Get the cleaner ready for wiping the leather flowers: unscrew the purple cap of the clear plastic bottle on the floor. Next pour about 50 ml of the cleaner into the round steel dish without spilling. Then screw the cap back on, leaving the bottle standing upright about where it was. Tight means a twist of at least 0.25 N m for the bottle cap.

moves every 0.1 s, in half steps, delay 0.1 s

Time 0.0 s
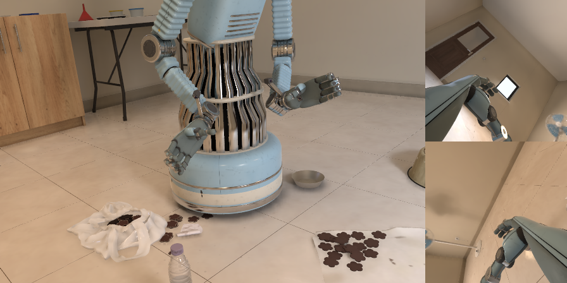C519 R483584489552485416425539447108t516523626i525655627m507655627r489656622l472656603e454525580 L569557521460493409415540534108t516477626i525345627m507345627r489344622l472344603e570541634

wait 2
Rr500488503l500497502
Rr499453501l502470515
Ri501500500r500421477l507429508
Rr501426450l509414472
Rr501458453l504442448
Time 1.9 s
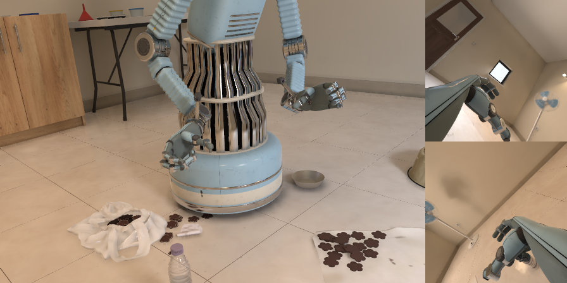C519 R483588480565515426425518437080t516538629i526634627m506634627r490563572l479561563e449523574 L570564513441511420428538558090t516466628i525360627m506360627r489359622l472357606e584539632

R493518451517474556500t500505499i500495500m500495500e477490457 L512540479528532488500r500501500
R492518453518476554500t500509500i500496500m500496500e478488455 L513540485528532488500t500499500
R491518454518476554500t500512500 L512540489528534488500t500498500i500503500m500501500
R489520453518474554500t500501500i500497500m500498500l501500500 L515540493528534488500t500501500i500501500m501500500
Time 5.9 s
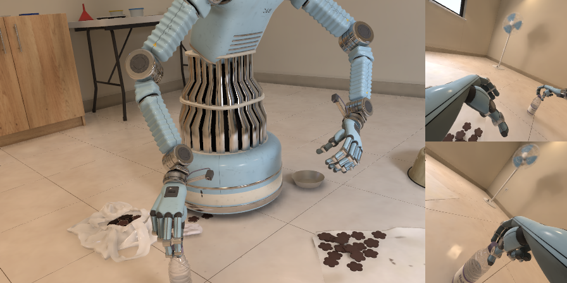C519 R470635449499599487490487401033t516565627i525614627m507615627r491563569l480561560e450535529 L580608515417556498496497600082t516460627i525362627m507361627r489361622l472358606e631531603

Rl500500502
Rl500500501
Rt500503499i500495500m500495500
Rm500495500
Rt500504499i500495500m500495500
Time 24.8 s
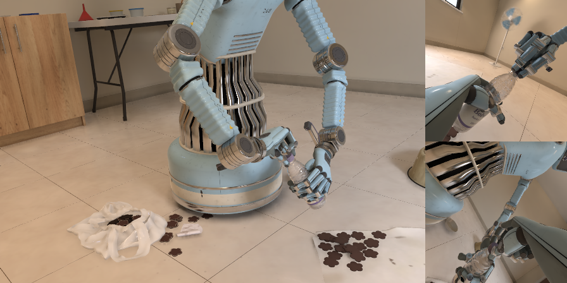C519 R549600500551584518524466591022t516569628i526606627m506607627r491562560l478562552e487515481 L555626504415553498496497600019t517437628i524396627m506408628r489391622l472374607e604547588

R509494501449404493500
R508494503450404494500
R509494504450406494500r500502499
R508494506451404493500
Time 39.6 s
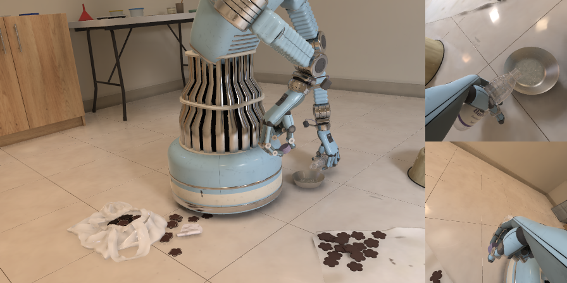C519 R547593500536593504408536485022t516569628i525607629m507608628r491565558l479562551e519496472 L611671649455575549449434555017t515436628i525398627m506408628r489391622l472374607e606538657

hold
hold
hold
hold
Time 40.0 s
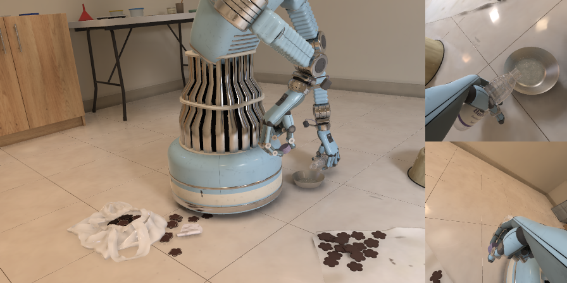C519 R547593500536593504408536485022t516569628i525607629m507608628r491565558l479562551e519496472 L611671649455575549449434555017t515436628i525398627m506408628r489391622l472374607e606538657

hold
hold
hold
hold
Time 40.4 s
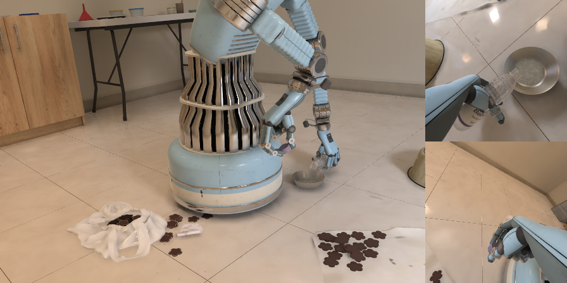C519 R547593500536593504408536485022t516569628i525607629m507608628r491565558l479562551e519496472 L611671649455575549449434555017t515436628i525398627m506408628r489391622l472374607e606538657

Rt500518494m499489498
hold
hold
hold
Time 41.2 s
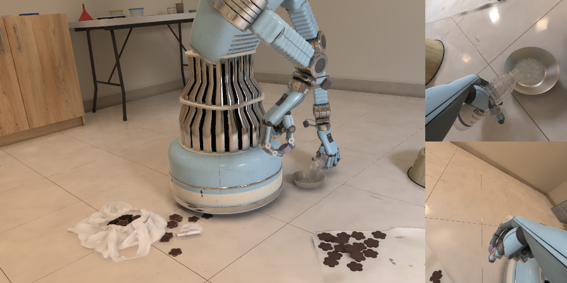C519 R547593500536593504408536485022t515570628i525607629m506608629r491565558l479562551e519496472 L611671649455575549449434555017t515436628i525398627m506408628r489391622l472374607e606538657

hold
hold
hold
hold
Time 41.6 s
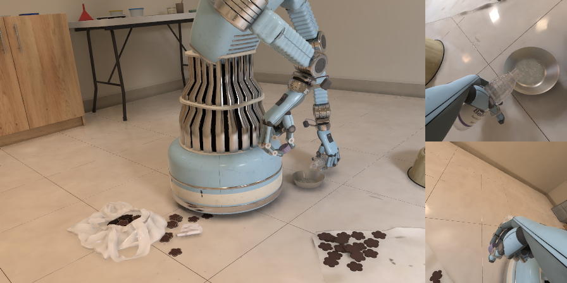C519 R547593500536593504408536485022t515570628i525607629m506608629r491565558l479562551e519496472 L611671649455575549449434555017t515436628i525398627m506408628r489391622l472374607e606538657

hold
hold
hold
hold
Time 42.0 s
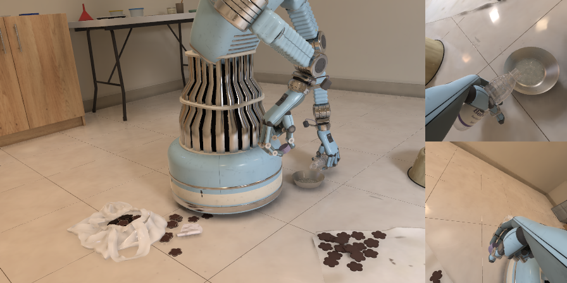C519 R547593500536593504408536485022t515570628i525607629m506608629r491565558l479562551e519496472 L611671649455575549449434555017t515436628i525398627m506408628r489391622l472374607e606538657

hold
Rt503518494
hold
hold
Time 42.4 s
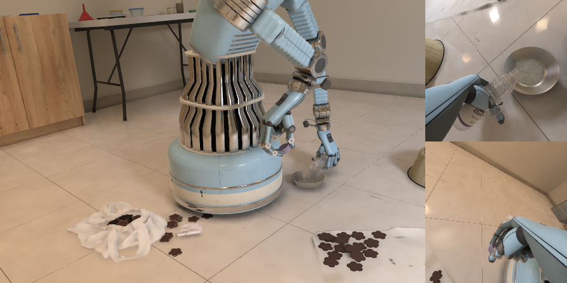C519 R547593500536593504408536485022t515570628i525607629m506608629r491565558l479562551e519496472 L611671649455575549449434555017t515436628i525398627m506408628r489391622l472374607e606538657

hold
hold
hold
hold
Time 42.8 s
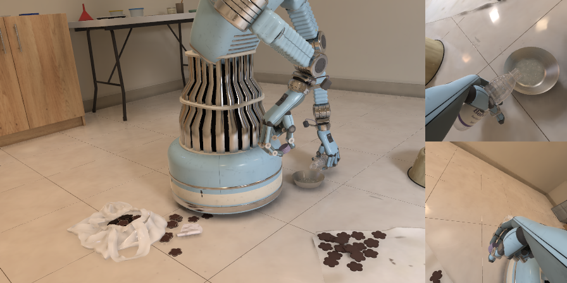C519 R547593500536593504408536485022t515570628i525608629m506608629r491565558l479562551e519496472 L611671649455575549449434555017t515436628i525398627m506408628r489391622l472374607e606538657

hold
hold
hold
hold
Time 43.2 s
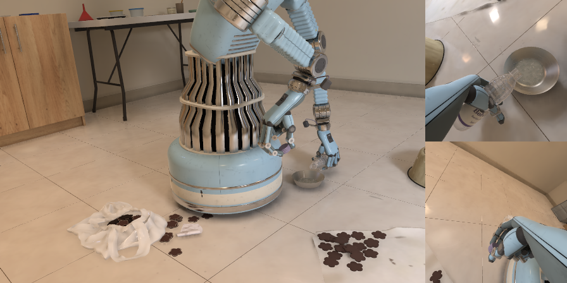C519 R547593500536593504408536485022t515570628i525608629m506608629r491565558l479562551e519496472 L611671649455575549449434555017t515436628i525398627m506408628r489391622l472374607e606538657

hold
hold
hold
hold
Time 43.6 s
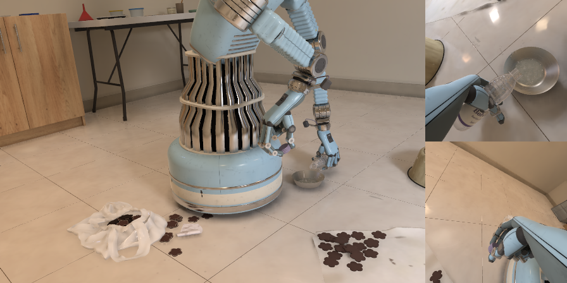C519 R547593500536593504408536485022t515570628i525608629m506608629r491565558l479562551e519496472 L611671649455575549449434555017t515436628i525398627m506408628r489391622l472374607e606538657

hold
hold
hold
L498498499495500504500
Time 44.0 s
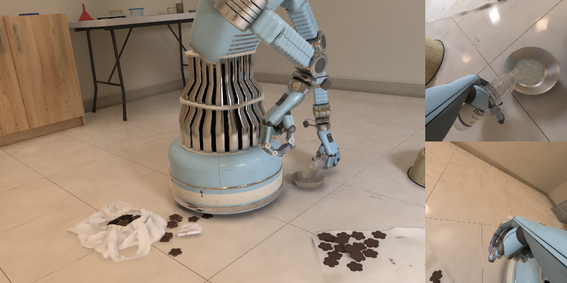C519 R547593500536593504408536485022t515570628i525608629m506608629r491565558l479562551e519496472 L611671649455575549449434555017t515436628i525398627m506408628r489391622l472374607e606538657

L497496500491500509500
L498492499488500514500
L498486496482500519500
L497476483475502522500
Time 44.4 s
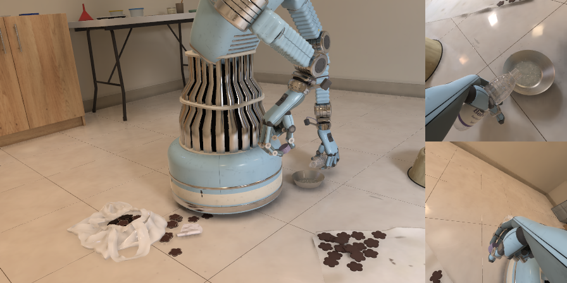C519 R547593500536593504408536485022t515570628i525608629m506608629r491565558l479562551e519496472 L610670648449575543455434560017t515436628i525398627m506408628r489391622l472374607e612538652

L494466467471502524500
L487460445470504523500
L482454424470506523500
L476452402468506521500
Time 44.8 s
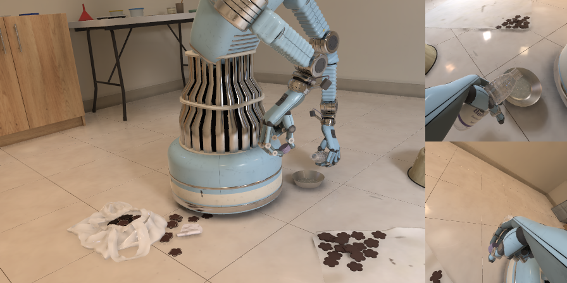C519 R547593500536593504408536485022t515570628i525608629m506608629r491565558l479562551e519496472 L607662638437573528467443575017t515436628i525398627m506408628r489391622l472374607e617535648

L472452390467508519500
L469452381471508517500
L465454375472506515500
L464456374476504513500
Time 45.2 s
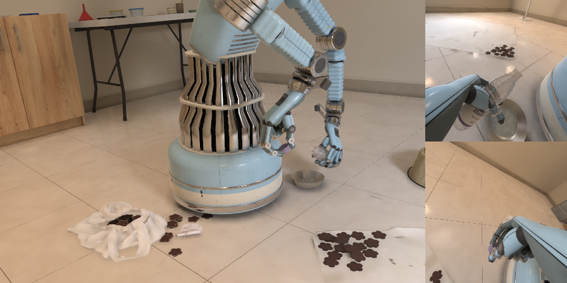C519 R547593500536593504408536485022t515570628i525608629m506608629r491565558l479562551e519496472 L601651613429568516479458588017t515436628i525398627m506408628r489391622l472374607e623533643

L461460375478504511500
L461464378480504511500
L458464375481504509500
L455466376483504507500e506512446
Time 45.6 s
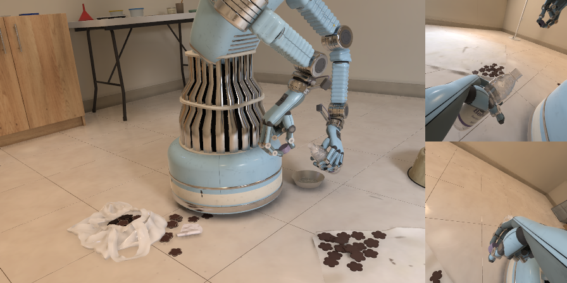C519 R547593500536593504408536485022t515570628i525608629m506608629r491565558l479562551e519496472 L592642585424564508485471595017t515436628i525398627m506408628r489391622l472374607e625534635

L456468379484504509500e500516441
L453470379484504509500e493520441
L450472380485504507500e486524439
L449474381487504505500e482524436
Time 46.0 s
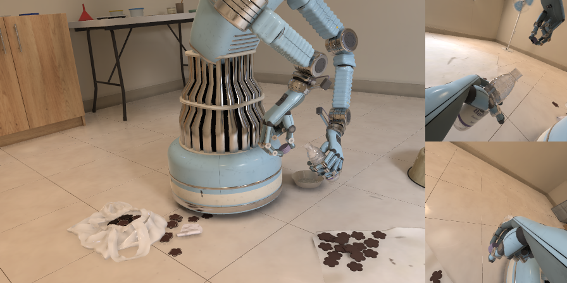C519 R547593500536593504408536485022t515570628i525608629m506608629r491565558l479562551e519496472 L581635557420560503490482598017t515436628i525398627m506408628r489391622l472374607e624538622

L448476383487502505500
L445478383488502506500
L445478383489502505500
L446480389490502503500
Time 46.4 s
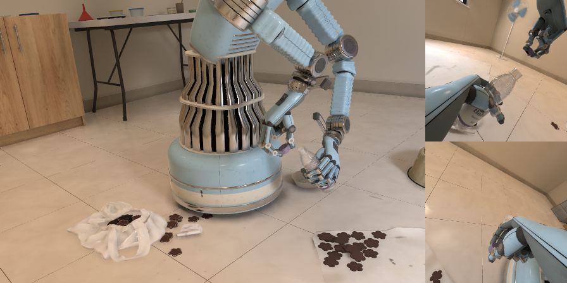C519 R547593500536593504408536485022t515570628i525608629m506608629r491565558l479562551e519495472 L569630531417556500494490599017t515436628i525398627m506408628r489391622l472374607e617543605

L448484400490502503500
L455488417493502503500
L464490436496500502500
R502504501 L477494457497500500500
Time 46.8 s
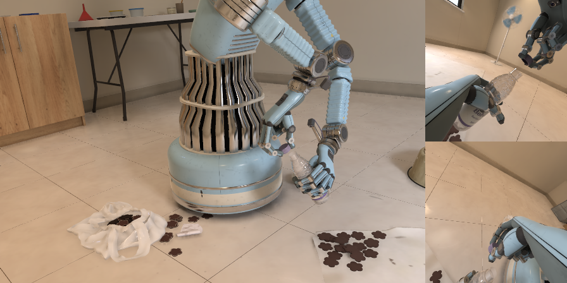C519 R547593500536593504408536485022t515570628i525608629m506608629r491565558l479562551e519495472 L559627512415553499496496600017t515436628i525398627m506408628r489391622l472374607e610545592

R504508501 L484496474497500500500
R504510501 L492498487
R504508501 L496498495
hold
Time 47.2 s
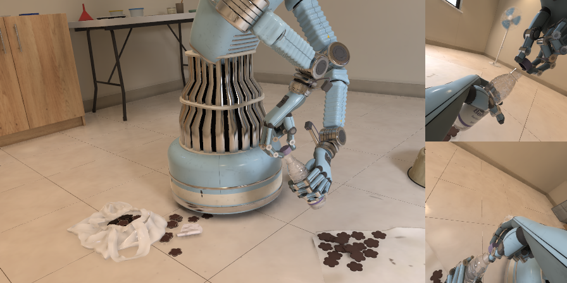C519 R548595500536593504408536485022t515570628i525608629m506608629r491565558l479562551e519497472 L555626505415552498496497600017t515436628i525398627m506408628r489391622l472374607e605546587

L500500500
R499500502
hold
hold
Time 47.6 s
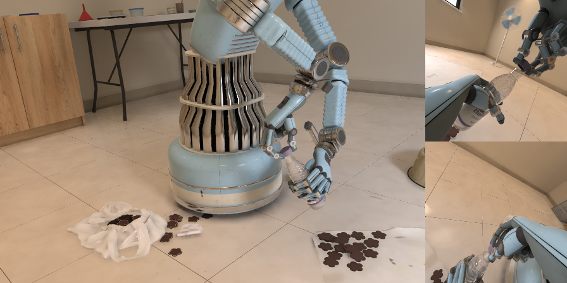C519 R548595500536593504408536485022t515570628i525608629m506608629r491565558l479562551e520497473 L555626504415552498496497600017t515436628i525398627m506408628r489391622l472374607e604546587

hold
hold
hold
hold
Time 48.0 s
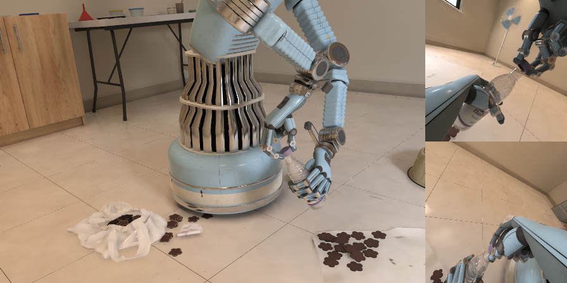C519 R548595500536593504408536485022t515570628i525608629m506608629r491565558l479562551e520497473 L555626505415552498496497600017t515436628i525398627m506408628r489391622l472374607e604546587

hold
hold
hold
hold
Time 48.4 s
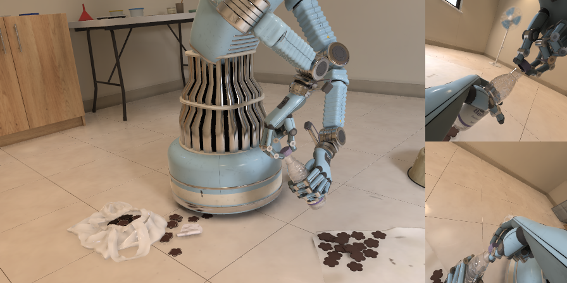C519 R548595500536593504408536485022t515570628i525608629m506608629r491565558l479562551e520497473 L555626505415552498496497600017t515436628i525398627m506408628r489391622l472374607e604546587

hold
hold
hold
hold
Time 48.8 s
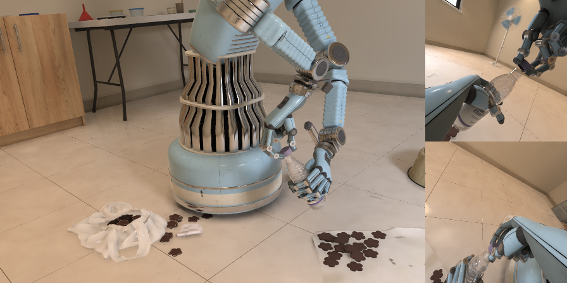C519 R548595500536593504408536485022t515570628i525608629m506608629r491565558l479562551e520497473 L555626505415552498496497600017t515436628i525398627m506408628r489391622l472374607e604546587

hold
hold
hold
hold
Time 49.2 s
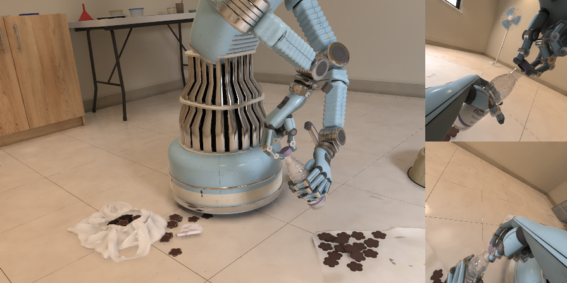C519 R548595500536593504408536485022t515570628i525608629m506608629r491565558l479562551e520497473 L555626505415552498496497600017t515436628i525398627m506408628r489391622l472374607e604546587

hold
hold
hold
hold
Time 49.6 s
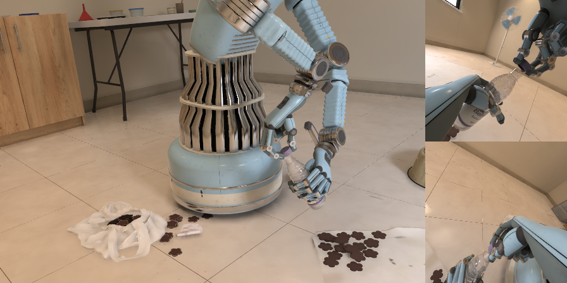C519 R548595500536593504408536485022t515570628i525608629m506608629r491565558l479562551e520497473 L555626505415552498496497600017t515436628i525398627m506408628r489391622l472374607e604546587

hold
hold
hold
Rt503518494i499488497m500488496
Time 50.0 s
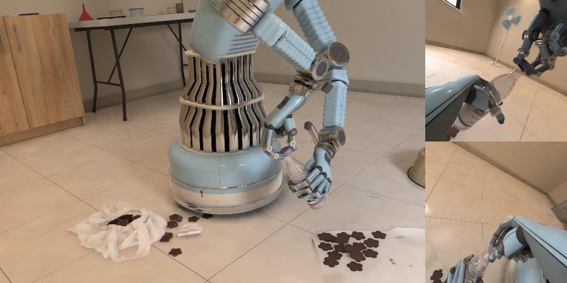C519 R548595500536593504408536485022t515570628i525608629m506608629r491565558l479562551e520497473 L555626505415552498496497600017t515436628i525398627m506408628r489391622l472374607e604546587

hold
R500500500
R500506503
R499510504
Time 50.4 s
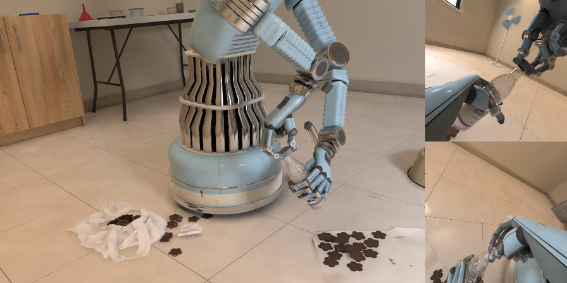C519 R548596500536593504408536485022t516569628i526607629m506608628r491565558l479562551e520498473 L555626505415552498496497600017t515436628i525398627m506408628r489391622l472374607e604546587

R502512504501500498500
R506510502
R506508502
R504508501
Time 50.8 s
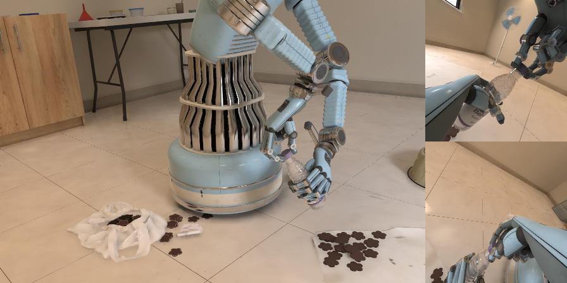C519 R549598501536593505408537485022t516569628i526607629m506608628r491565558l479562551e521499473 L555626505415553498496497600017t515436628i525398627m506408628r489391622l472374607e604546587

R506508499503504500500
R506506499507512500500
R504506498512522501500
R503506500517532500500
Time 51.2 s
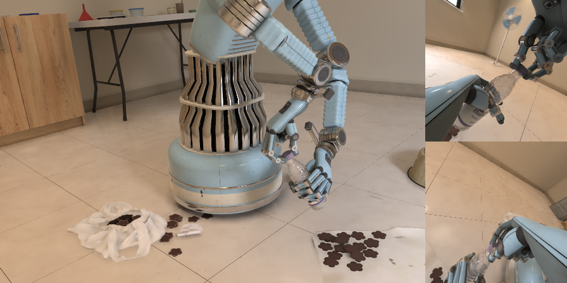C519 R549599501536593506407536492022t516569628i526607628m506607628r491565558l479562551e519500473 L555627505415553498496497600017t515436628i525398627m506408628r489391622l472374607e604546587

R501506498526544501500
R502506497533556501500
R502506497542574503500
R500506497549586503500
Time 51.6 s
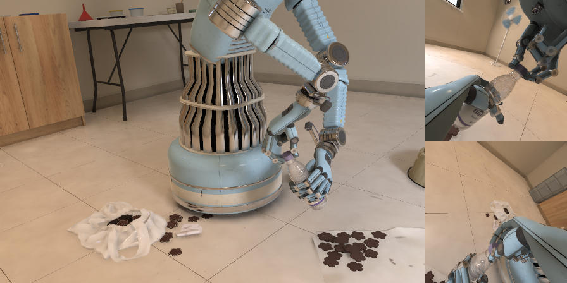C519 R549600501537592511409533526022t516569628i526607628m506607628r491565558l479562551e514500473 L555627505415552498496497600017t514436628i525398627m506408628r489391622l472374607e604546587

R498504496552592502500
R497502498552592502500
R497502498553592505500
R496502499553594505500
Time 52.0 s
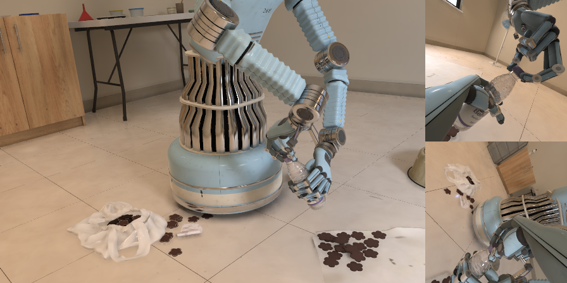C519 R549600501545587519456503590022t516569628i526607628m506608628r491565558l479562551e497509476 L555626505415552498496497600017t515436628i525398627m506408628r489391622l472374607e604546587

R497502500551594504500e432542531
R497502500551594504500
R496502502553594505500
R496502502554594503500
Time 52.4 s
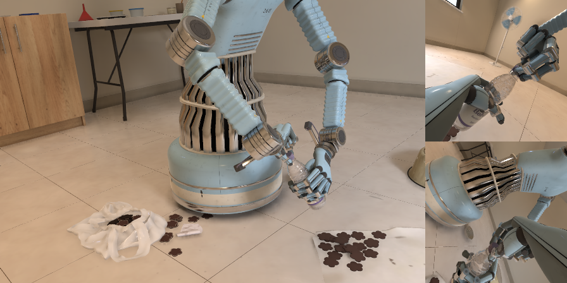C519 R549601501555582517525465590022t516569628i526607628m506608628r491565558l479562551e481518484 L555626505415552498496497600017t515436628i525398627m506408628r489391622l472374607e604546587

R498502503554594503500
R498502503553592505500
R498500503553592505500e416518571
R499500504553594505500
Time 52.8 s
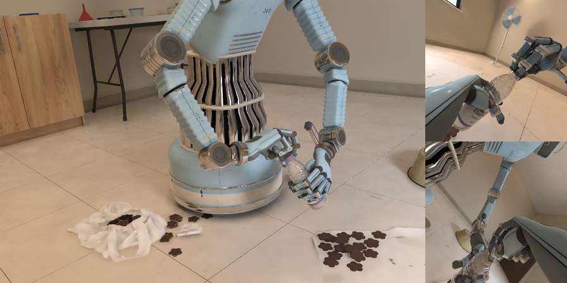C519 R549601501560579509573441534022t516569628i526607628m506608628r491565558l479562551e463523498 L555626505415552498496497600017t515436628i525398627m506408628r489391622l472374607e604546587

R499500504554594503500
R501500506554594503500
R502500504553594505500e440540648
R499500504553590505500
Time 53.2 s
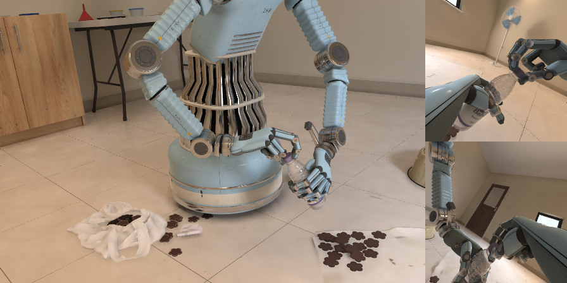C519 R549601502560580498571446456022t516569628i526607628m506608628r491565558l479562551e447530524 L555626505415552498496497600017t515436628i525398627m506408628r489391622l472374607e605546587

R499500504544576504500
R500498503535562502500e516536658
R500500503523542502500
R500500503513526502500
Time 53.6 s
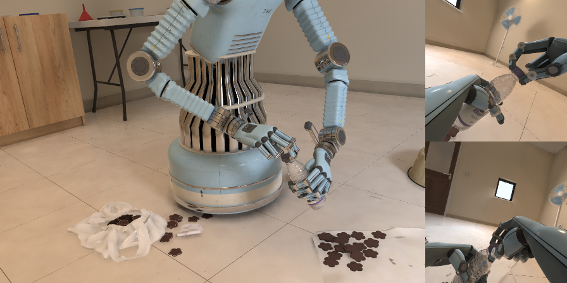C519 R549601502555583494537469412022t516569628i526607628m506608628r491565558l479562551e448537556 L555626505415552498496497600017t515436628i525398627m506408628r489391622l472374607e605546587

R500500503507514500500
Lt503488498m500506498r500501500
R500500500500500500500
hold
